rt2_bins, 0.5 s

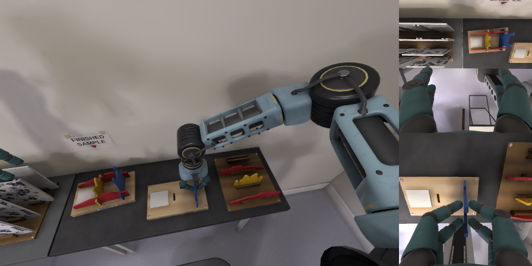R 382 -40 100, 0 -2 -100, 2 -100 2, 8, tips 19 -12 129, 19 13 130, -19 12 130, -19 -12 130. L 382 423 316, 0 0 -100, 0 -100 0, 112, tips 19 66 131, 19 -66 131, -19 -66 131, -19 66 131. Base. Head -10 48. Camera 132 -12 632, 66 -12 -74, -17 -99 0

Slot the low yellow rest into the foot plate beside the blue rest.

0 128 112 176 129 127 73 217 128 125 129 128 130 128 128 130 128 128 126 129 128 128 128 128 128 128 0 128 128 128 128 128 128 128 128 128 128 128 128 128 128 128 128 128
